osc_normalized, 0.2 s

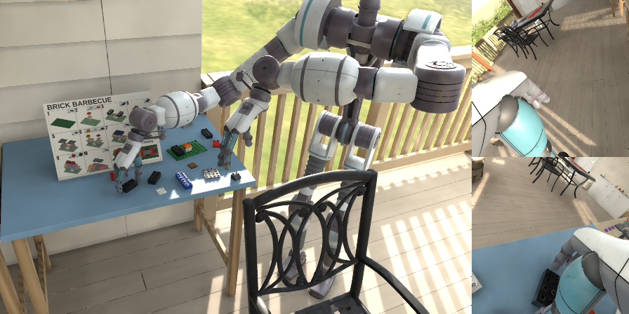R 701 -586 806, 2 0 -100, 100 0 2, 52, tips 21 9 154, 21 107 155, 9 54 93. L 682 -127 1126, 0 0 -100, -100 0 0, 119, tips 21 13 152, 30 -130 154, 6 -130 154. Base. Camera 1585 393 1803, -72 -42 -56, -54 84 7

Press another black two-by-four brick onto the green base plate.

[-0.001, 0.001, -0.003, 0.000, 0.000, 0.000, 0.13, 0.000, 0.000, 0.000, 0.000, 0.000, 0.000, 0.000, 0.000, 0.000, 0.000, 0.000, 0.000, 0.000, 0.000, 0.000, -1.00, 0.000, 0.000, 0.000, 0.000, 0.000, 0.000, 0.000, 0.000, 0.000, 0.000, 0.000, 0.000]
